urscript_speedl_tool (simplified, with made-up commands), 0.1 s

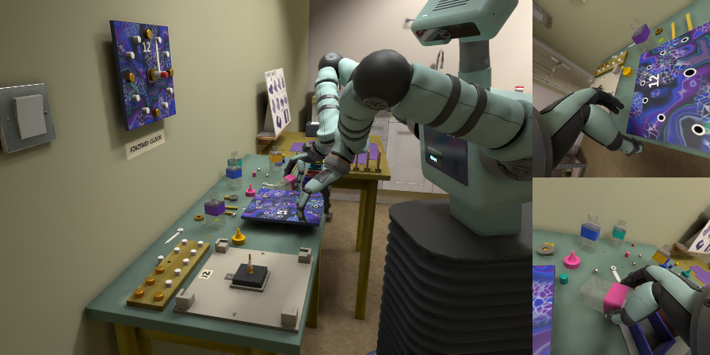R 77 402 1086, -33 93 -18, -48 0 88, 36, tips 13 15 105, 18 63 105, 3 64 105. L 114 379 797, 0 100 0, 85 0 52, 62, tips 13 -2 105, 18 -77 106, 3 -76 105. Base. Camera 430, 0 34 94, 100 1 0

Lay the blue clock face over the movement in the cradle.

right: speedl(in_tool([0.014, 0.002, -0.031, 0.00, -0.26, 0.00]), a=5)
right: rq_move(189)
right: set_thumb([0.000, 0.011, -0.001])
right: set_index([0.001, -0.017, -0.001])
right: set_middle([0.000, -0.011, -0.002])
left: speedl(in_tool([0.000, 0.000, 0.000, 0.00, 0.00, 0.00]), a=5)
left: rq_move(57)
left: set_thumb([0.000, 0.000, 0.000])
left: set_index([0.000, 0.000, 0.000])
left: set_middle([0.000, 0.000, 0.000])
set_base([0.000, 0.000, 0.00])
